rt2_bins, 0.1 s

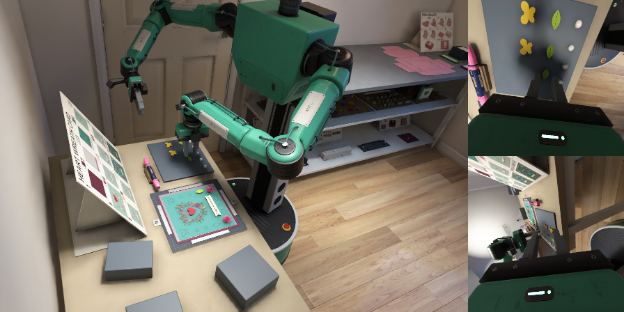R 487 -282 944, 29 85 -44, -15 -41 -90, 31. L 453 -8 896, 0 0 -100, -95 31 0, 24. Base. Camera 1092 727 1666, -61 -50 -62, -71 69 14

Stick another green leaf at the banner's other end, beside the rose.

0 128 128 128 128 128 128 183 129 128 123 128 128 129 200 128 128 128
